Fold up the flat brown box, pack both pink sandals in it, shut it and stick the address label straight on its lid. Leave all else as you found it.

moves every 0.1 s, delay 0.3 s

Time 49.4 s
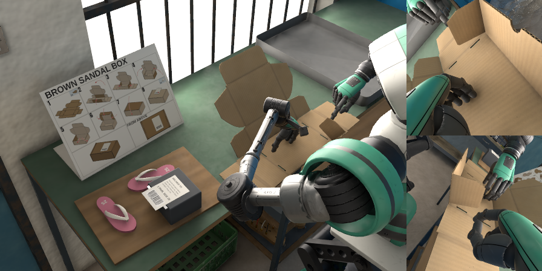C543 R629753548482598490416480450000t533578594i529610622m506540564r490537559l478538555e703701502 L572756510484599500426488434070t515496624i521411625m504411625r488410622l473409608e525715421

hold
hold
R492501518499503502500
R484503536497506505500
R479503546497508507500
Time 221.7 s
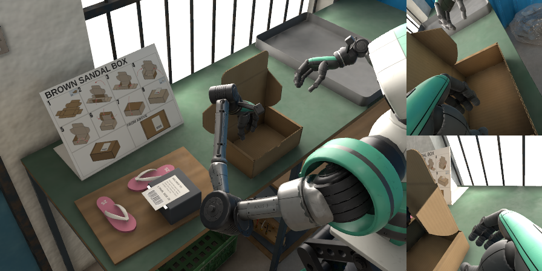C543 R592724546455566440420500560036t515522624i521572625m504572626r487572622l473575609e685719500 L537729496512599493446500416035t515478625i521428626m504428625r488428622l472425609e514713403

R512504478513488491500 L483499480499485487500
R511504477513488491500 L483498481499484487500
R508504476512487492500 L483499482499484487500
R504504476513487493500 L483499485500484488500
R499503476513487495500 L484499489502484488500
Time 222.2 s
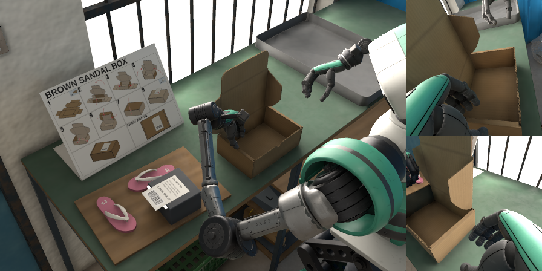C543 R599727535479584451410502543036t515522624i521572625m504572626r487572622l473575609e693714500 L529728486536593497472508404035t515478625i521428626m504428625r488428622l472425609e514715388

R496503476514487496500 L485498492503484489500
R494503476514487497500 L487499494503484489500
R493503476514487497500 L487498496504484490500
R493503476514487497500 L488499498505483490500
R486503474513488497500 L488498500505483490500
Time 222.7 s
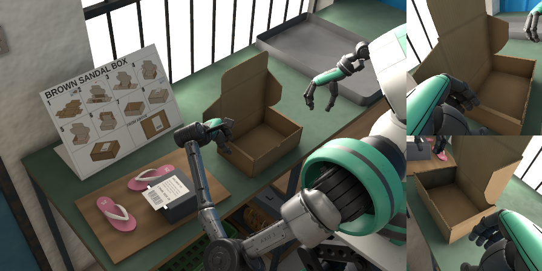C543 R599729524497595470402503522036t515522624i521572625m504572626r487572622l473575609e695711500 L521727481553584512502513401035t515478625i521428626m504428625r488428622l472425609e517718376

R476504472511489496500 L488499501505483490500
R464504472507493495500 L488499502506483491500
R454504475503497495500e443520516 L489499502506483491500
R451508485504499496500 L489498502506483491500
R454515498508498499500 L489498503506483491500
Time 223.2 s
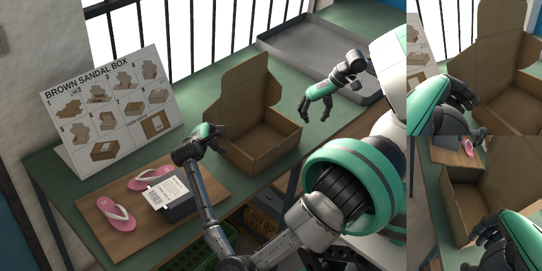C543 R592731512507599490400507504036t515522624i521572625m504572626r487572622l473575609e692710505 L516726482560573534531518407035t515478625i521428626m504428625r488428622l472425609e522720369

R463524512512497502500 L490499503506483491500
R472533520513497504500 L491499503506483491500
R483543519511498504500 L492498503506483491500
R493551510 L491498503506483491500
R499545503 L491498503506483491500
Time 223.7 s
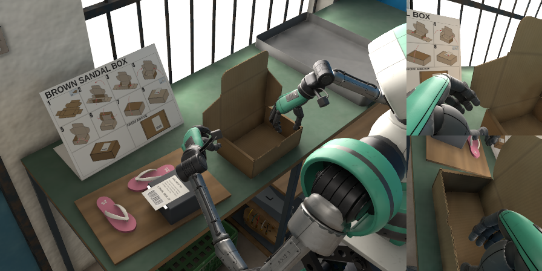C543 R569739511511599503401511501036t515522624i521572625m504572626r487572622l473575609e667718510 L510725484557558558560519422035t515478625i521428626m504428625r488428622l472425609e529725364

R501529501 L490498503506483491500
R502516501 L491498504506483491500
R502512501 L491499505506483491500
R502511501 L491499506506483490500
R503511501i500501501 L490499509506483490500
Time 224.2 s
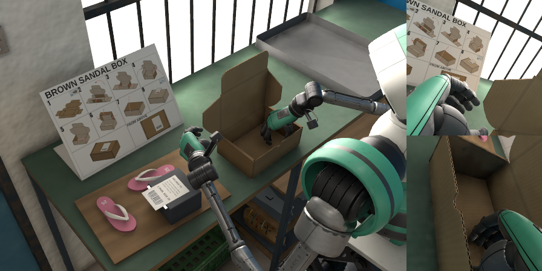C543 R566757515508599511400508501035t515522624i521571625m504572626r487572622l473575609e669722505 L504723487543541580584513448035t515478625i521428626m504428625r488428622l472425609e542733364

L492499508504487493500
Ri500503502
Ri500504502 L498499502
L499500501500500500500
Ri500505501
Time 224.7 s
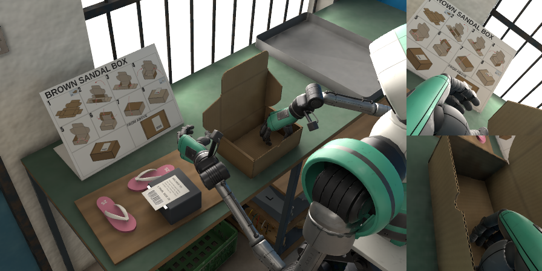C543 R565758515505599511400505500034t515522624i521569625m504572626r487572622l473575609e669722505 L499722490528529592595504470035t515478625i521428626m504428625r488428622l472425609e556739374

Ri500506501 L495500511501498499500
L488500525502494497500e498503527
Ri501506502 L487499527502493496500e495502527
Ri501506502 L493500516e497500514
Ri501507502 Le500500504
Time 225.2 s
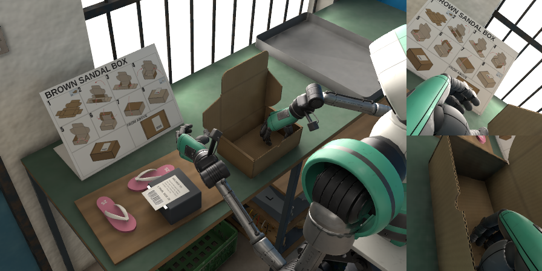C543 R565758515505599511400505500034t515522624i520570625m504572626r487572622l473575609e669722505 L498721492526528592596504472035t515478625i521428626m504428625r488428622l472425609e556739376

hold
Ri501508501
Ri501509501
L498500501
L495500497
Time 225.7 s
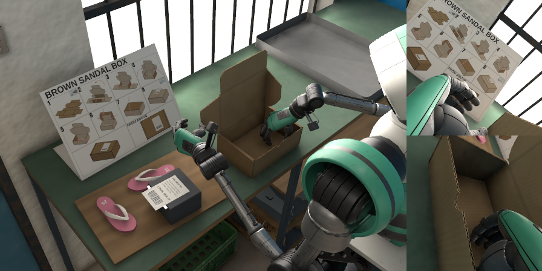C543 R565758515505599511400505500034t515522624i521570625m504572626r487572622l473575609e670722505 L495721497522526594597501477034t514478624i521428626m504428625r488428622l472425609e555740382

Ri500509502 L492500493t502500500
L490501493500499500500
Ri500509502 L490501495
Ri501510502 L493501498t499500500
hold
hold
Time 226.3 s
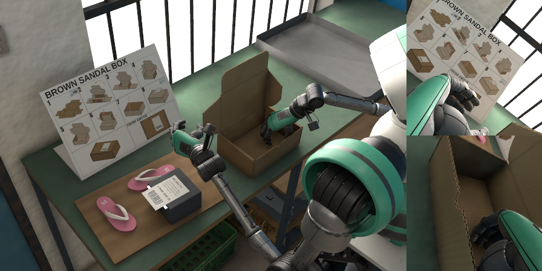C543 R565758515505599511400505500035t515522624i521570625m504572626r487572622l473575609e670722505 L492721495522526594597501477035t516478625i521428626m504428625r488428622l472425609e553739380

Ri501511502
hold
hold
L498501502
Ri501511502
Ri501512502
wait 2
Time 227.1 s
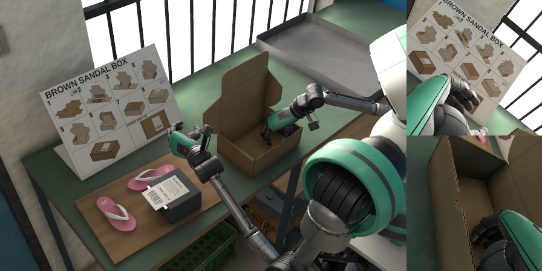C543 R566757515505599511400505500035t515522624i521571625m504572626r487572622l473575609e670722505 L491721494521526594597501477035t515478624i521428626m504428625r488428622l472425609e552739380

Ri500512501 L507500509500500504500t500503500i500497500m500497500r500497500l501498500
Ri500513501 L514500515501500507500t500508500i500491500m500491500r500491500l501493500e506502505
L515500514501500506500t500513500i500487500m500487500r500488500l500487500e505501501
Ri501513501 L511500507t500518500i500484500m500484500r500486500l500485499e502500497
L509500502t501524499i500483500m500483500r500483499l500486497
L510501500t502525498i500483499m500483500r500485499l500488495
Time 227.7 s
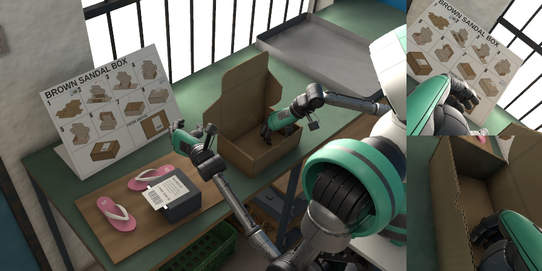C543 R566757515505599511400505500035t515522624i521571625m504572626r487572622l473575609e670722505 L494721497520526594597506478041t515481624i521425626m504424625r488424622l473422609e554740381

L510501499501501501500t504523496m500488500r500489499l500491496
Ri502514502 L510499498501502504500t504518494r500493500
L508499497501502506500t503511496
L508498497502503507500t503506497i500499500
L511496498503506510500t504504499
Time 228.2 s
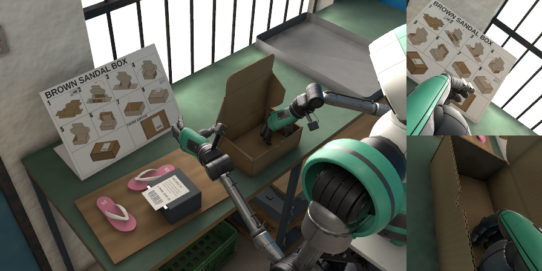C543 R566758515505599511400505501035t515522624i521571625m504572626r487572622l473575609e670722505 L499721497520526594597510477096t515511623i521398625m504398626r488399621l473400605e555739378

L515495500504509513500t504502499
L515494504504511514500t502500500
Ri501514501 L514492508505511513500t501499500
L512489510506511513500t500499501
L512488510506510512500t500498501
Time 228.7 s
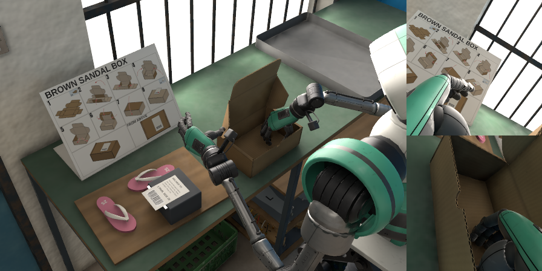C543 R566757515505599511400505501035t515522624i521572625m504572626r487572622l473575609e670722505 L505718496525525594591529469096t518512622i521396625m504397626r488396622l472399604e548736369

L512486509506509512500
L512485509506509511500t503500500
L511484510506510511500t505500499
Ri502514502 L511484512507510511500
L510486514508510511500t503499500
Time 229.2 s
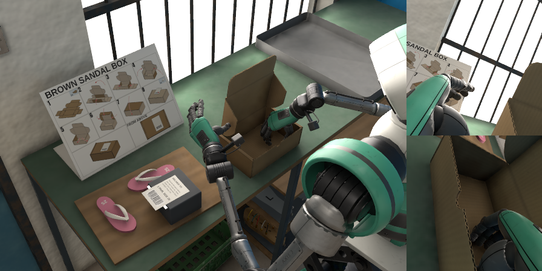C543 R566758515505599511400505501035t515522624i521572625m504572626r487572622l473575609e670722505 L512713500534523591577549459094t515506624i521397625m504397626r488396622l472399604e533728366

L511487515509510511500t502498501
L509490515510511510500t502497501
L508493515512511508500t501497501
L506496514514512506500
L506498514515512505500
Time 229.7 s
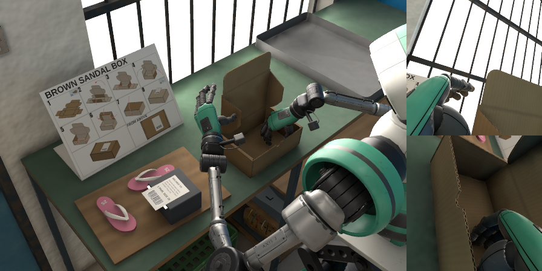C543 R566757515505599511400505501035t515522624i521572625m504572626r487572622l473575609e670722505 L519705505546518587557569455095t517507623i521397625m504397626r488396622l472399604e516715370

L504499513515512505500t501498500
L503499514516511505500t500498500
L501499513517509505500i501501500
L500499512517507506500t498498500
L501499507514503506500
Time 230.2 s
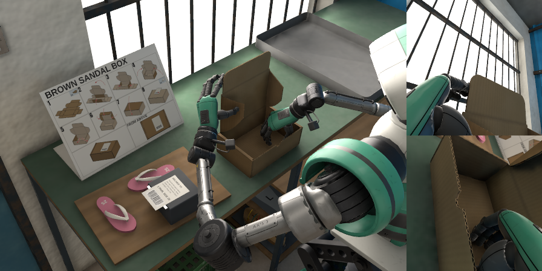C543 R566757515505599511400505501035t515522624i521572625m504572626r487572622l473575609e670722505 L523702511561504579540585465096t519507624i521396625m504397626r488396622l472399604e511711385

L502498502510499507500t498498500
L503498498508496507500
L502498497508496507500t497498501
L501499499
L500500501502499502500
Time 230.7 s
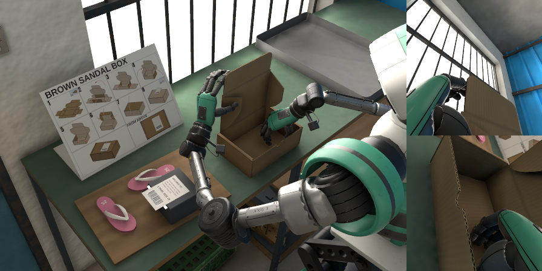C543 R566757515505599511400505501035t515522624i521572625m504572626r487572622l473575609e670722505 L524701514569492572528595484094t519506623i521397625m504397626r488396622l472399604e513712399

L499500502t496497500
hold
L499500502t495497500
Ri501514501
Li501501500
L500500501502499501500t496488502i500508501m500505500r500506500l500505502
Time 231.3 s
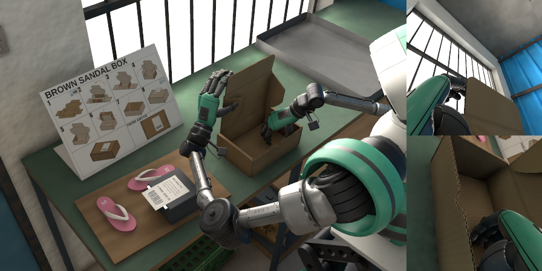C543 R566757515505599511400505501035t515522624i521572625m504572626r487572622l473575609e670722505 L525700513567491574522597492095t518507623i521397625m504397626r488396622l472399604e514713399

L501499500504498503500t496483502i500513501m500510500r500511500l500509504
L502499498506496507500t496484501i500513500m500511500r500512500l500511504
L504499497509495510500t496487500i501511500m500511500r500512500l500511502
L505500497511494512500t495489500i501511500m500511500r500512500l499511500
L506501497512494513500t493488500i501512500m500512500r500512500
Ri502512502 L506502497512494514500t492488500i501512500m500512500r500512500l500508499
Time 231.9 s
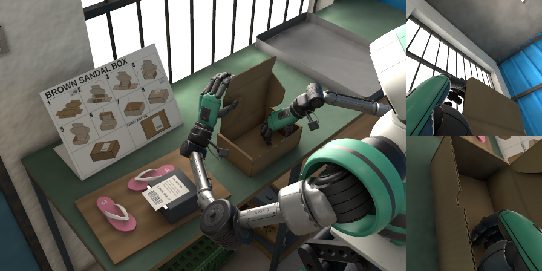C543 R566757515505599511400505501035t515522624i521572625m504572626r487572622l473575609e670722505 L526700512564491576515599499072t522498624i520412625m504409626r488411622l473414610e514714399

L506504498512494515500t491488500i502512500m500512500r500512500l500510500
Ri503511502 L507505499512494515500t491488500i502512500m500513500r500510500l500505500
Ri503511501 L507506501511494515500t491488500i501499500m500506500r500505500l500504500
Ri503511501 L507506502510493514500t491488500m500505500r500503500
Ri503510501 L506506502510493514500t491488500i501496500
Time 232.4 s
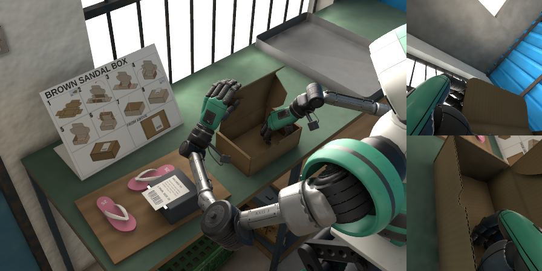C543 R566757515505599511400505501036t515522624i520573626m504572626r487572622l473575609e670722505 L528701509560489579495598517050t524491625i520425625m504427626r488429622l472428609e515714399

L506506502510494515500t492495500i501501500m500501500l500502500
L506507502510494515500t494489497i501509499m500503498r500501500l500501500
L505507502509495515500t496478493i501516497m500506497
Ri503509501 L504508502508497514500t498471489i500519496m500508496
L502509502507498513500t500481493i500513497m500506498
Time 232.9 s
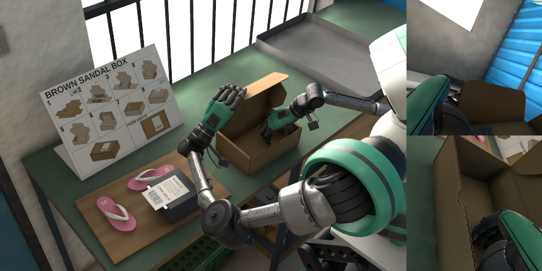C543 R566757515505599511400505501036t515522624i521573626m504572626r487572622l473575609e670722505 L531703508554488583469589533032t520476624i520424625m504434625r488433622l472431609e515714401

Ri503508500 L501512502506499510500t500491497i500514497m500508499r500504500l500504500
L500512502504500508500t499502503i500511499m500505501r500507500l500507500
Ri503507501 L499511502503500507500t498506504i500509499m500505501r500508500l500508500
Ri503506501 L499511502502500507500t498509504i501504499m500503500
L500511503502500506500t498511504i501501500m500502500
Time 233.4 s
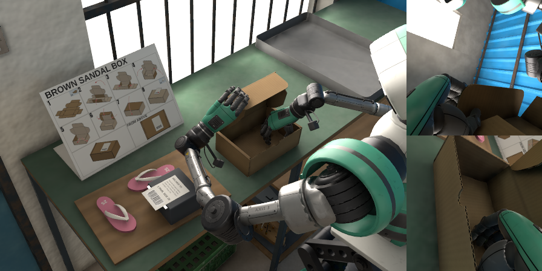C543 R566757516505599512400505501036t515522624i521574625m504572626r487572622l473575609e670722505 L532706508553487584452577542000t518452617i520435624m504443623r488437622l472435609e515713403

L499512503501500505500t498512504m501501500
Ri502505502 L498512503501500504500t499512504i500500501
Ri502504502 L498511502t499510503i501500500
L498511502499500501500t499508502i500501500m500504499
Ri502504501 L498512503497500499500t499507501i500501499
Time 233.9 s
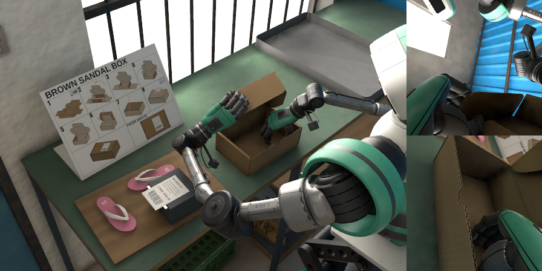C543 R566758516505599512400505501036t515522624i521574625m504572626r487572622l473575609e670722505 L532709508554488583446570546009t516462621i521435625m504440626r488443622l472440609e515712405

L497513503t499506501
L498512503m501506497
Ri502503501
Lt499504501m501508497
Ri502502501
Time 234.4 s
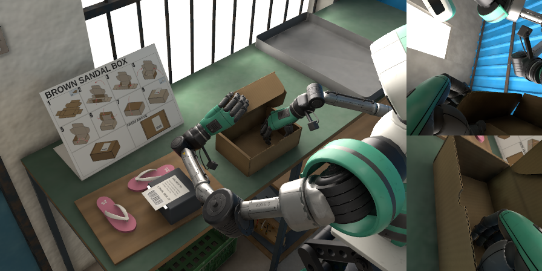C543 R566757515505599512400505501036t515522624i521574626m504572626r487572622l473575609e670722505 L531710508554487583446570547022t516469623i521429626m503434628r487439623l472440609e516712407

Li500504500
hold
Ri502502501 Lt499504500
Ri502501501 Lr501504499
hold
Ri502501500 Lt499503501
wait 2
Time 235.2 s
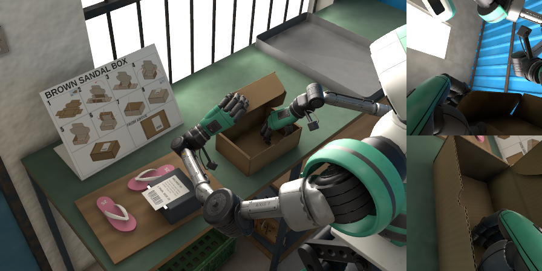C543 R565757515505599512400505501036t515522624i521573625m504572626r487572622l473575609e670722505 L531710508554487583446570546025t516471624i520428626m503434628r487438623l472440609e516712407

Ri502500501
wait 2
L499508503t499505501i501503499m501506498r500502499l500498501
Ri502500500 L500507503t499511501i501497500m501497499r500496499l499488502
L500505502499500502500t499517500i500490499m501490498r500482500l499480501
Ri502499500 L501501501t499517500i500489499m501487498r499479499l502485500
L501495500t499514500i500492499m501489498r501485499l501487498
Ri502500501 L501494500499500499500t499511500i501496499m500491499r501493499l501491498
L500495500498499497500t499509500
L500495501497499495500m500498500
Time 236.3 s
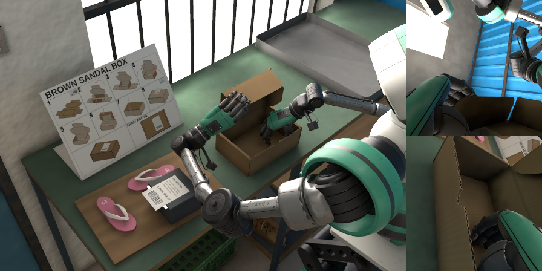C543 R565758516505599511400505501035t515522624i521572625m504572626r487572622l473575609e670722505 L532711509555489583445570546051t516485624i521416625m504422626r487419622l472421611e515712406

Ri502499501 L500495500497500495500t498504499l500499500
L500495501497500495500i500502501
L500495501497500494500t499496500i500504501m500501500r500504500l500504500
L499495499497500494500t499490501i500506501m500502500r500505500l500506500
Ri501500501 L491494491t500486500i500508500m500503500
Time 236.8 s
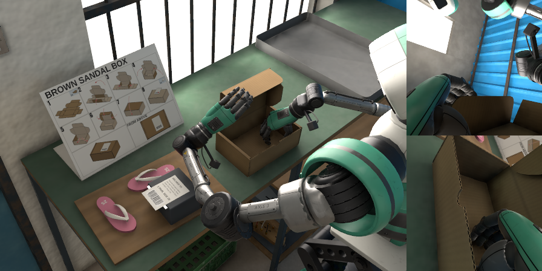C543 R565757516505599511400505501035t515522624i521572625m504572626r487572622l473575609e670722505 L532707509554489584449575543065t516495624i521413625m504416625r488415622l473413609e515713404

L481494482t500491500i500506500
L475494477500500500500t499495499i500506499m500504499r500503500l500502500
R504508497 L474495475i500505500m500505500r500507500l500506500
R500489495 L475494476t499500500r500507500l500506500
R496468491499499496500 L476494477499500498500t500509500i500494500m500495500r500493500l500492500
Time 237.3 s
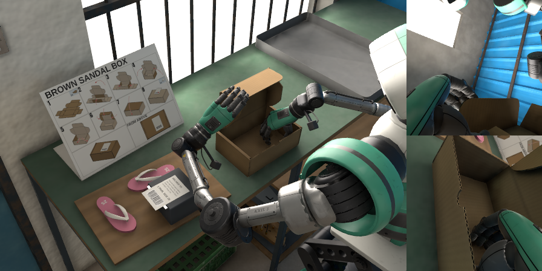C543 R565757516505599511400505501035t515522624i521572626m504572626r487572622l473575609e670722505 L528705505553488584454579540048t516482624i521420626m504418625r488420622l473419609e514713399

R495450488497500498500 L478492486496500493500t500510501i500492500m500493500r500489500l500490500
R502449482494501497500i499500499 L481491494493499486500
R516457477489502496500 L483490501491499483500l500497500
R529467477485503496500 L484490502490499482500t500501500e498498491
R542480491488502499500 L484490502490499482500
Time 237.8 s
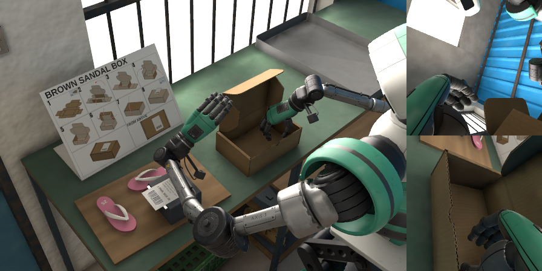C543 R564747512508599509400508501035t515522624i522572626m504572626r487572622l473575609e665721508 L516702494552489584457582538054t515488624i521418625m504418625r488418622l472416609e510710391

R550488509493501502500 L484490501490498482500
R553493522497501504500 L484491500490498482500
R552495529497501505500e564477485 L484490500490498482500
R545496537496503505500e551480483 L484492500490497483500
R538495544494505504500e534487484 L484493499489495484500
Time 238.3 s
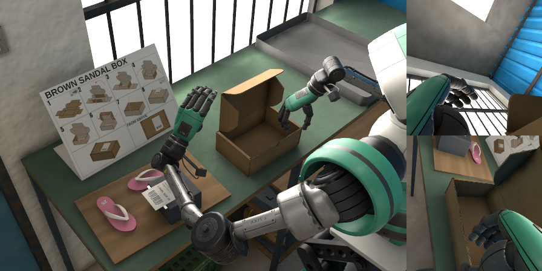C543 R582731507509599492400509502035t515522624i521572625m504572626r487572622l473575609e682714507 L506696495547489587487597519059t515491625i521416625m504416625r488415622l472413609e509709385

R534493548493506504500e521493487 L484495497487494486500
R532493545494505504500e512498490 L486496496487493488500
R521496529496503503500 L492499497492495492500
R509498512499502501500 L498499499497498497500
hold
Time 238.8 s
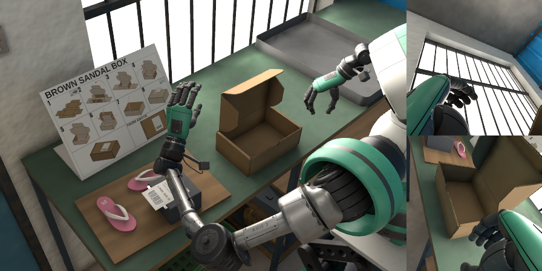C543 R601728524499599484400501508035t515522624i521572625m504572626r487572622l473575609e698709501 L498693495540494591512599501059t515491625i521416625m504416625r488415622l472413609e509707377

hold
hold
hold
R500500499
R501499498 L500499499
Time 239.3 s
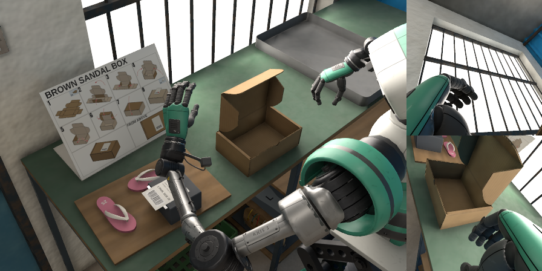C543 R606727531496598481401498512035t515522624i521572625m504572626r487572622l473575609e699709499 L496692494536499593519598494059t515491625i521416625m504416625r488415622l472413609e509706373

hold
L500499499
hold
hold
R515494514504498505500 L496500498494496496500
R530488529508495510500 L491499495488492493500
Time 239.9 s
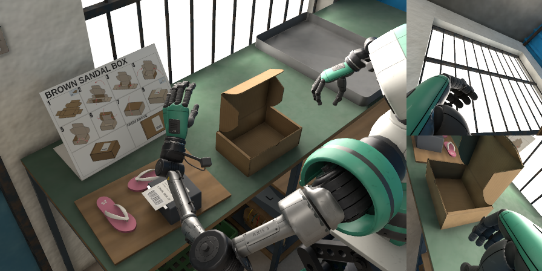C543 R607727531496598481401499512035t515522624i521572625m504572626r487572622l473575609e700709499 L496692494536499593519598494059t515491625i521416625m504416625r488415622l472413609e509706372

R540485536511494514500 L490499493484490492500
R539486534512494514500 L491500493484490492500
R532489527510495511500 L491501493484490493500
R522492520507496507500 L491502494484489494500
R511496511504498504500 L491502494484489495500
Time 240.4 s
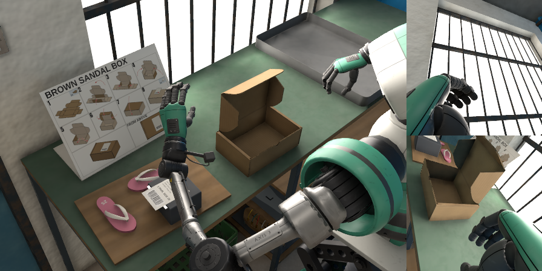C543 R618722542483598492402483505035t515522624i521572625m504572626r487572622l473575609e701712493 L493693493527512596528594480059t515491625i521416625m504416625r488415622l472413609e509702365

L492503494483489494500
L493502495483490494500
L493503495483490494500
L492503495483490495500
L490504494483490495500
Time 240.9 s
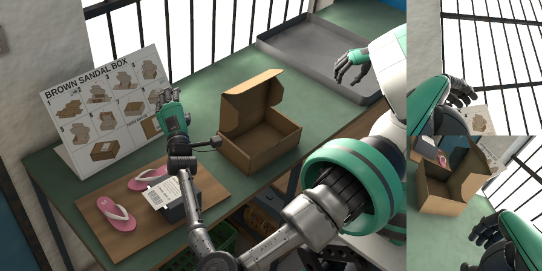C543 R626720549474596500404474499035t515522624i521572625m504572626r487572622l473575609e701715489 L488695489512540591545579459059t515491625i521416625m504416625r488415622l472413609e512701355

L489504494483490495500
L489505494482490496500
L489507494481491496500
L488509494481493497500
L487513494480495498500
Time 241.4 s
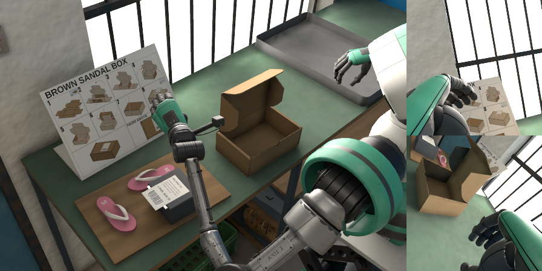C543 R626720549474597500404474499035t515522624i521572625m504572626r487572622l473575609e701715489 L482698486502565576559561447059t515491625i521416625m504416625r488415622l472413609e518713360

L487516495480498499500
L486520495480501500500
L485522495480504501500
L485524495480505501500
L486524496480505501500
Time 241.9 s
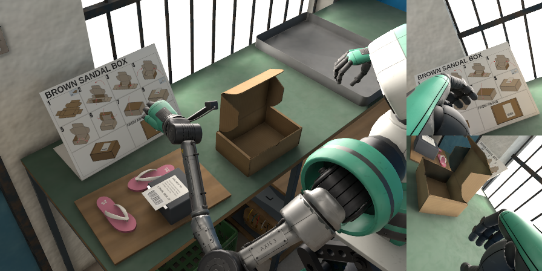C543 R626720549474597500403474499035t515522624i521572625m504572626r487572622l473575609e701715489 L477705483499585553564541435059t515491625i521416625m504416625r488415622l472413609e512707364

L487524496480505501500
L487525496480505501500
L487531496481504501500
L488536497483504501500
L492535498489503501500
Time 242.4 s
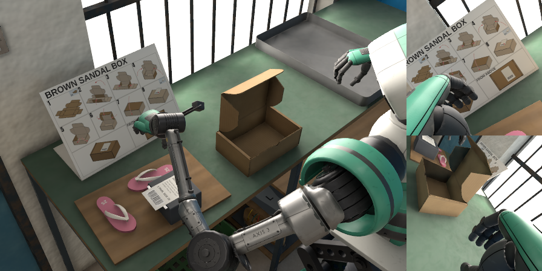C543 R625720549474597500403474499035t515522624i521572625m504572626r487572622l473575609e701715489 L469720479501599516556513418059t515491625i521416625m504416625r488415622l472413609e506702374

L497528499
L500517499499500500500
hold
hold
hold
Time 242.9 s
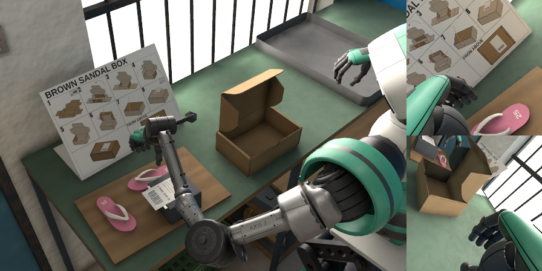C543 R625720549474597500403474499035t515522624i521572625m504572626r487572622l473575609e701715489 L465735478500600500553500415059t515491625i521416625m504416625r488415622l472413609e506704379

L498511498500497500500t500506500i500494500m500494500r500494500l501498500
L496522496500494500500t500509500i500491500m500491500r500491500l501495499
L496529496500493500500i500492500l500495498
R500499500 L496528497500494501500l500495498
L498529498500496501500
L499528499
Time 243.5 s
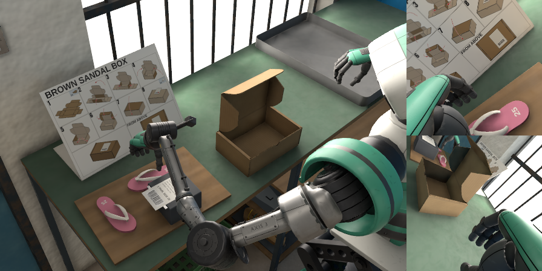C543 R626720549474596500404474499035t515522624i521572625m504572626r487572622l473575609e701715489 L464741477500600500557500418073t515497625i521409626m504409625r488408622l473409608e508706379

L500522499500499500500l499498499
L500516499
L501508500
hold
hold
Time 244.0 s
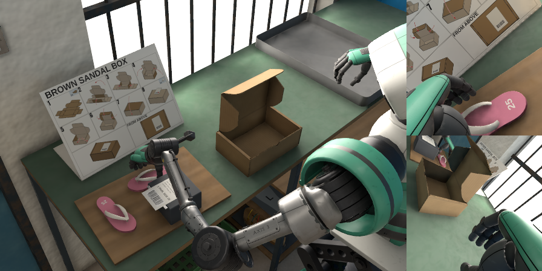C543 R626720549474597500404474499035t515522624i521572625m504572626r487572622l473575609e701715489 L463754477500600500562500421078t515500625i521407626m504407625r488406622l473408608e510710379

hold
L500501500
L499503500
L500505500
L500505500
L500500500
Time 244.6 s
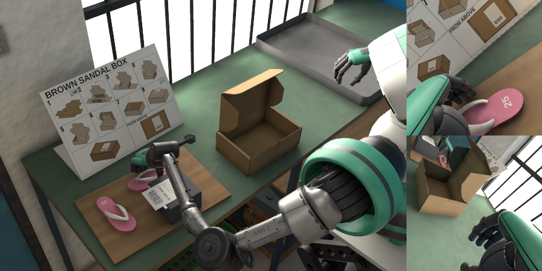C543 R626720549474597500404474499035t515522624i521572625m504572626r487572622l473575609e701715489 L464756477500600500562500421078t515500625i521407626m504407625r488406622l473409608e510710379

hold
Lm500499501
hold
hold
L500500499
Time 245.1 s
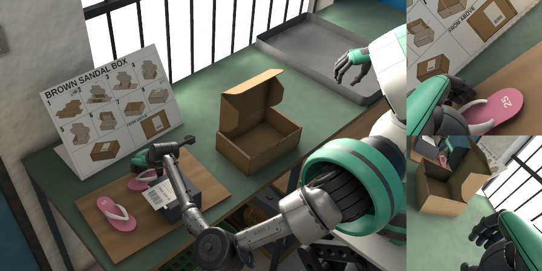C543 R626720549474597500404474499035t515522624i521572625m504572626r487572622l473575609e701715489 L463756477500600500562500421077t515500625i521407626m504407625r488406622l473409608e510710379

Lm500501500l499502501
Lt500496500i500504500m500504500r500504500l500505501
hold
Lt500496500i500504500m500505500r500504500l500504500
Lt500496500i500504500m500505500r500504500l500504500
Lt500496500i500504500m500505500r500504500
Lt500496500i500504500m500505500r500504500l500503500
